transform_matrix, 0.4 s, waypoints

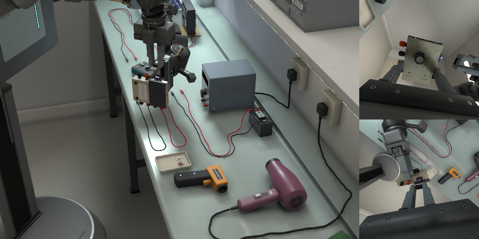R 590 20 306, 0 0 -100, 100 0 0, 18. L 556 39 202, 1 -100 0, 0 0 100, 75. Camera 1246 -1245 1051, -35 76 -55, 91 41 -2
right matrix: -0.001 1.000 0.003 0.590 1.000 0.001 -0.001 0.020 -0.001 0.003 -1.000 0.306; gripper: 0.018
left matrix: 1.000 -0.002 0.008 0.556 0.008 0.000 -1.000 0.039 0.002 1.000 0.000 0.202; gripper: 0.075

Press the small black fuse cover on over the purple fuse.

right matrix: -0.001 1.000 0.003 0.590 1.000 0.001 -0.001 0.020 -0.001 0.003 -1.000 0.300; gripper: 0.000
left matrix: 1.000 0.002 0.008 0.556 0.008 0.000 -1.000 0.038 -0.002 1.000 0.000 0.203; gripper: 0.066
